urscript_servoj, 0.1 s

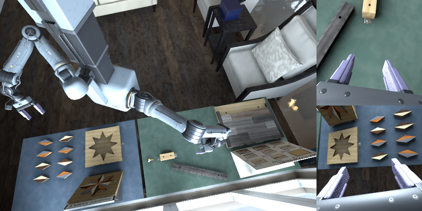R joints 49 134 -50 131 -40 44 -89, 294 -436 342, 35 45 -82, 56 -80 -20, 94. L joints 129 61 106 84 69 38 -114, 129 648 100, 21 -46 -87, -91 -41 0, 63. Torso joints 433. Base. Camera 402 485 1331, -38 -16 -91, -31 95 -4
servoj([0.8490, 2.3442, -0.8655, 2.2940, -0.6946, 0.7733, -1.5612]) # right
rq_move(0) # right
servoj([2.2585, 1.0721, 1.8495, 1.4723, 1.2052, 0.6642, -1.9867]) # left
rq_move(85) # left
set_torso([0.433])
set_base([0.000, 0.000, 0.0000])

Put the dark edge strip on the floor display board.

servoj([0.8489, 2.3429, -0.8646, 2.2957, -0.6945, 0.7723, -1.5588]) # right
servoj([2.2613, 1.0726, 1.8479, 1.4682, 1.2069, 0.6650, -1.9839]) # left
set_base([-0.009, 0.015, -0.0628])
